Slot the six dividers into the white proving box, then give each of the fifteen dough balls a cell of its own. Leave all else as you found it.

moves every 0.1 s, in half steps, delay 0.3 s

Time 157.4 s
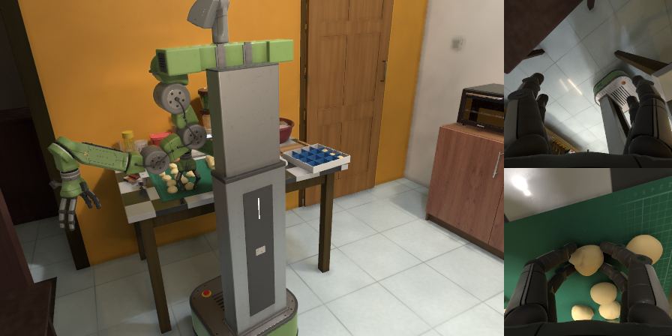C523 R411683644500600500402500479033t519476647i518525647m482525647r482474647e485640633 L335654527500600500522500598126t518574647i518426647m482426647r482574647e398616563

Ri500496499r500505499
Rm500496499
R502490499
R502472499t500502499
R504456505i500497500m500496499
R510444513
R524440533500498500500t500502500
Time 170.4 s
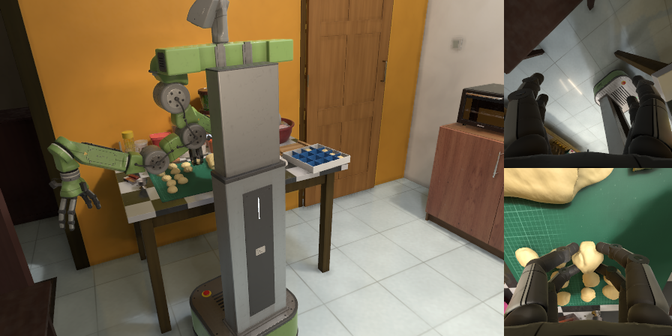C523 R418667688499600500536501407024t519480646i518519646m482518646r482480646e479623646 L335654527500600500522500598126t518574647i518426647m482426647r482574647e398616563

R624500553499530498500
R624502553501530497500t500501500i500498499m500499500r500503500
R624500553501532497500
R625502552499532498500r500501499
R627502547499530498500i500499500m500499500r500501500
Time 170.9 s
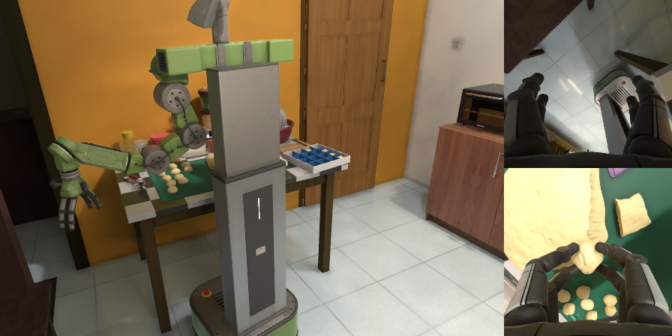C523 R450664702499600500509500400022t519480646i518518646m482518646r482481646e492623643 L335654527500600500522500598126t518574647i518426647m482426647r482574647e398616563

R630500539501530497500
R631500532501530497500t500500501m500500501r500501500
R633502526501530497500i500499500
R634502522501530497500m500499500
R633500520501530497500t500502499
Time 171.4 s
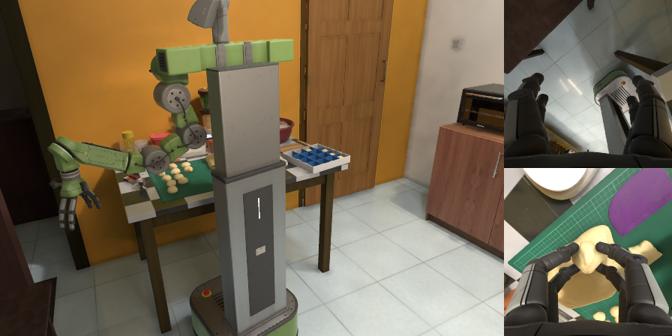C523 R483664715499600499480499402023t519480646i518519646m482518646r482480647e499622643 L335654527500600500522500598126t518574647i518426647m482426647r482574647e398616563

R633500520501532497500t500502499i500498499m500498499r500502499
R635502519499532498500
R635502519499530498500i500498500r500502500
R635500519501530497500
R635500519501530497500
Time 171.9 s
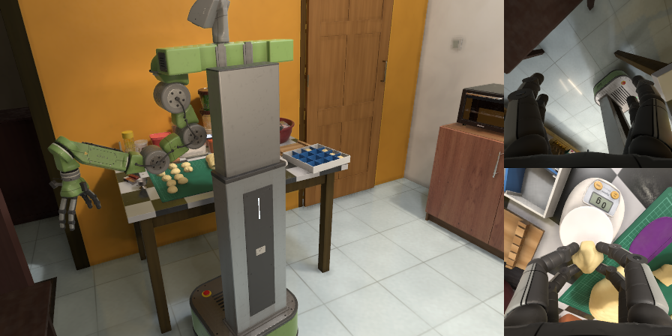C523 R518664721499600500454499411023t519480646i518519646m482518647r482481646e504621647 L335654527500600500522500598126t518574647i518426647m482426647r482574647e398616563

R633500520499530498500
R635502519501532497500
R635504519501532497500
R625510517501528497500
R609518516501526497500
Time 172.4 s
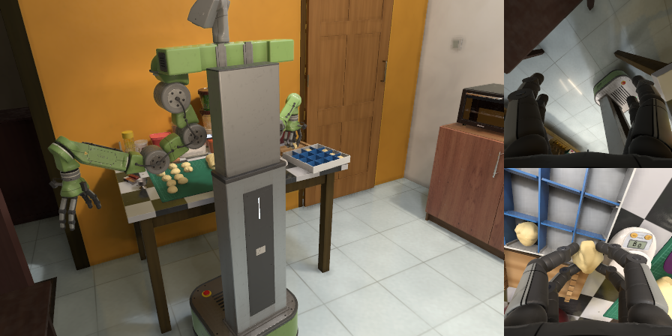C523 R553664726499600499431499428023t519480646i518519647m482518647r482481647e516619659 L335654527500600500522500598126t518574647i518426647m482426647r482574647e398616563

R589520512501522497500
R568516508501516497500
R542510505502510499500
hold
R504500498
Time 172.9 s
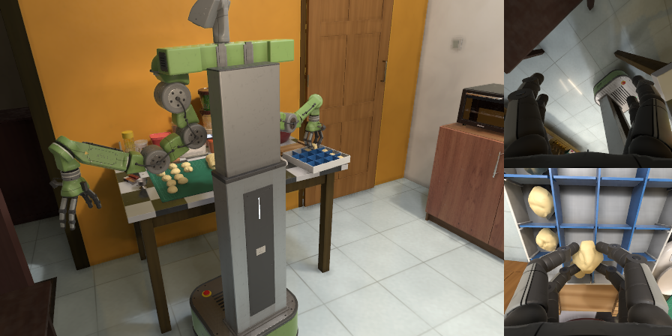C523 R581668731499600499416499446023t519480646i518519647m482518647r482481647e533615671 L335653527500600500522500598126t518574647i518426647m482426647r482574647e398616563

R499500498501500497500
hold
hold
hold
hold
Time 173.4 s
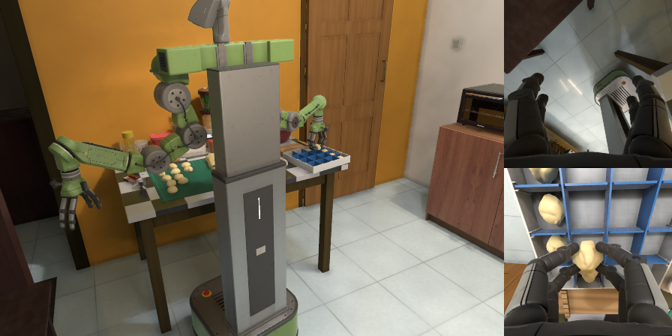C523 R585669731500600500414500448023t519480646i518519647m482518646r482481647e536614672 L335653527500600500522500598126t518574647i518426647m482426647r482574647e398616563

R499498498
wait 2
R499498498
hold
R499500498
R499510498
R499522498
R499526498
R499524498
R501520497
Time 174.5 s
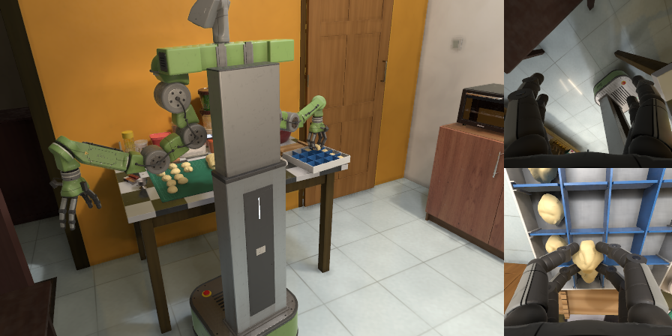C523 R585670731500600500414500448023t519480646i518519647m482518646r482481647e536614672 L335653527500600500522500598126t518574647i518426647m482426647r482574647e398616563

R499516498
R499508498
R499502498
hold
hold
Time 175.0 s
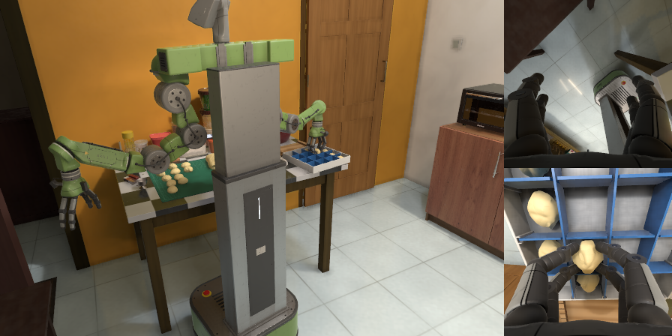C523 R585677731500600500414500448023t519480646i518519647m482518646r482481647e536616672 L335653527500600500522500598126t518574647i518426647m482426647r482574647e398616563

R500490500t500498500i500502500m500502500r500499500
R499478498t500486501i500514501m500514501r500487501
R490460498t500474501i500527501m500527501r500474501
R473448495500502500500t500473500i500529500m500530500r500471500
R438450489500504500500i500521499r500479499
R399462483500506500500m500511499
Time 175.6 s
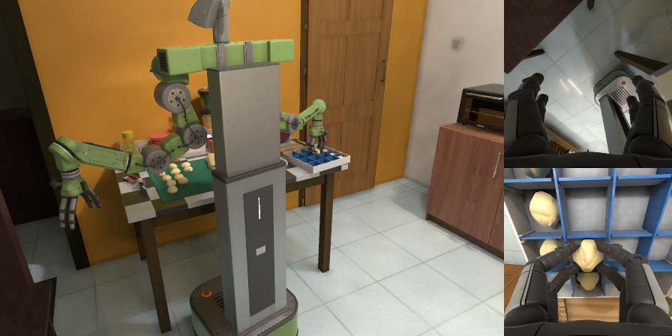C523 R584674731500600500414500448036t519473647i518525647m482524647r482475648e536616672 L335653527500600500522500598126t518574647i518426647m482426647r482574647e398616563

R376480480498506501500
R370494481499506503500
R370500481499506503500
R369500479499506503500
R369502479499506503500
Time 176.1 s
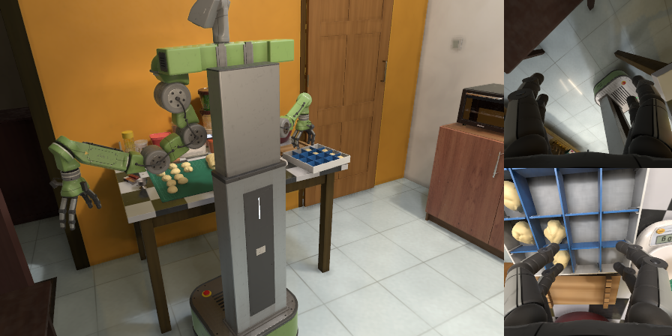C523 R562664727501600500412501452084t519450647i518550647m482550647r482450647e524619665 L335653527500600500522500598126t518574647i518426647m482426647r482574647e398616563

R370502481499506503500
R367502480498506501500
R367502480499508503500
R370502481499508503500
R370502481499506503500
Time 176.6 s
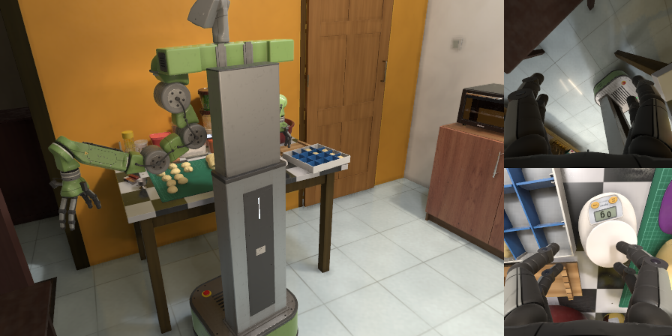C523 R527664722501600501410501457084t519450647i518550647m482550647r482450647e508624652 L335653527500600500522500598126t518574647i518426647m482426647r482574647e398616563

R369502479499506503500
R370502476499506503500
R370500476499506503500
R370500476499506503500
R370500476499506503500
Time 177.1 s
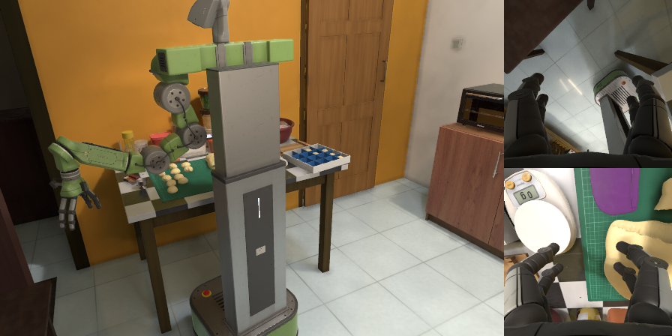C523 R492664717501600501407501463084t519450647i518550647m482550647r482450647e501627645 L335654527500600500522500598126t518574647i518426647m482426647r482574647e398616563

R372502476499506503500
R370500476499506503500
R372500476499508503500
R369500475499508503500
R369502475499506503500
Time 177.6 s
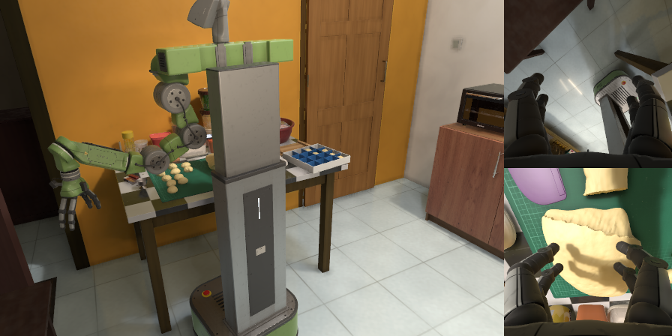C523 R457665710501600500405501468084t519450647i518550647m482550647r482450647e493629647 L335654527500600500522500598126t518574647i518426647m482426647r482574647e398616563

R372512476499506503500
R376522476501506502500
R384526479502506504500
R399526481502506504500
R423522485
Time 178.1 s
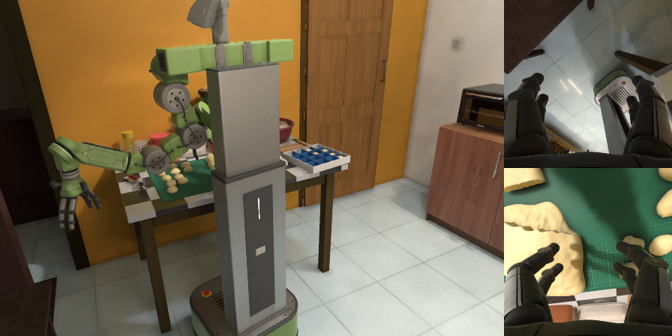C523 R422667704501600499403501475084t519450647i518550647m482550647r482450647e477629654 L335654527500600500522500598126t518574647i518426647m482426647r482574647e398616563

R446516488499502503500
R472506493
Re503476497
hold
R504500500501500502500
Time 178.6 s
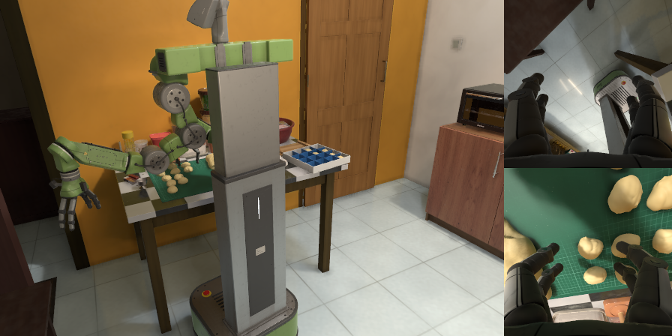C523 R401673700501600499402501478084t519450647i518550647m482550647r482450647e463627657 L334654527500600500522500598126t518574647i518426647m482426647r482574647e398616563

hold
hold
hold
hold
hold
R504498500
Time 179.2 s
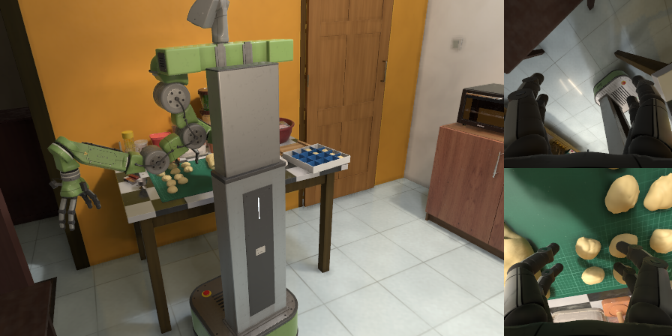C523 R400673700500600500402500478084t519450647i518550647m482550647r482450647e463627657 L335654527500600500522500598126t518574647i518426647m482426647r482574647e398616563

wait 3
R500514500t500507500i500495500m500495500r500505500
R500530500t500513500i500490500m500489500r500510500
R502540499t500513500i500489500m500489500r500511500
R502540499t500507500i500489500m500488500r500511500
R502530499t500506500i500488500m500488500r500512500
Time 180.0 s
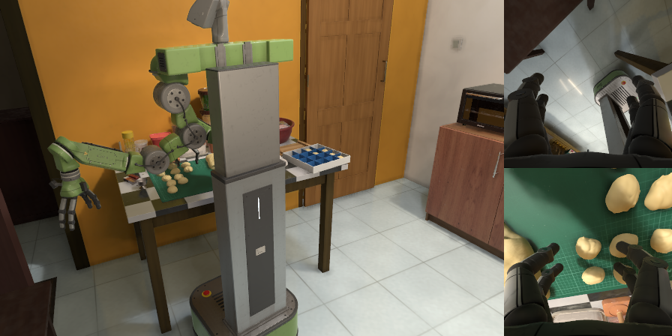C523 R400674700500600500402500478083t519451647i518550647m482550647r482451647e463628657 L335654527500600500522500598126t518574647i518426647m482426647r482574647e398616563

R503520501t500510500i500488500m500488500r500512500
Rt500512500i500488500m500488500r500512500
R502504499t500512500i500489500m500489500r500511500
R502500499t500504499i500493498m500493498r500507498
Rt500502500i500498500m500498500r500503500
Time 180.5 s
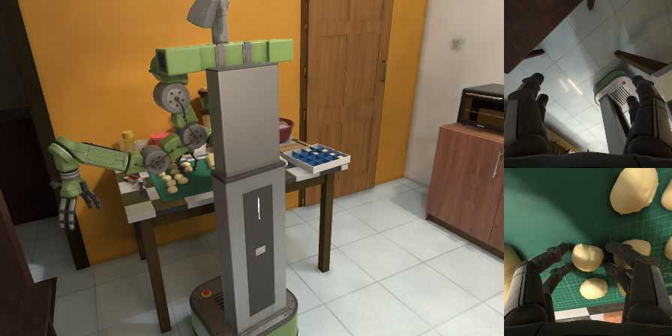C523 R400683700500600500402500478050t519467647i518533647m482532647r482467647e464629657 L335654527500600500522500598126t518574647i518426647m482426647r482574647e398616563

Rt500502499i500497499m500497499r500503499
Rt500505499i500494499m500494499r500506499
hold
hold
Rt500503500
